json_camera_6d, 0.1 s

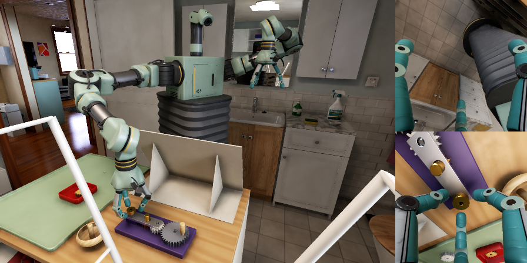R -211 242 664, -2 94 34, -99 2 -10, 42, tips 0 -29 146, 25 14 146, -25 14 146. L 304 -220 975, -2 94 34, -78 20 -59, 142, tips 0 82 147, 71 -41 147, -71 -41 147. Base. Camera 526, 2 -94 -34
{"right": {"position": [-0.211, 0.242, 0.664], "rotation": [0.103, 0.342, -0.934, -0.994, 0.016, -0.104], "gripper": 0.042, "thumb": [0.000, -0.029, 0.146], "index": [0.025, 0.014, 0.146], "middle": [-0.025, 0.014, 0.146]}, "left": {"position": [0.304, -0.220, 0.975], "rotation": [0.625, 0.279, -0.729, -0.781, 0.200, -0.592], "gripper": 0.142, "thumb": [0.000, 0.082, 0.147], "index": [0.071, -0.041, 0.147], "middle": [-0.071, -0.041, 0.147]}, "base": [0.000, 0.000, 0.000]}

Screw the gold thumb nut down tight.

{"right": {"position": [-0.210, 0.243, 0.664], "rotation": [0.747, 0.241, -0.619, -0.664, 0.239, -0.709], "gripper": 0.036, "thumb": [0.000, -0.026, 0.146], "index": [0.022, 0.013, 0.146], "middle": [-0.022, 0.013, 0.146]}, "left": {"position": [0.304, -0.220, 0.975], "rotation": [0.625, 0.280, -0.729, -0.781, 0.200, -0.592], "gripper": 0.142, "thumb": [0.000, 0.082, 0.147], "index": [0.071, -0.041, 0.147], "middle": [-0.071, -0.041, 0.147]}, "base": [0.000, 0.000, 0.000]}
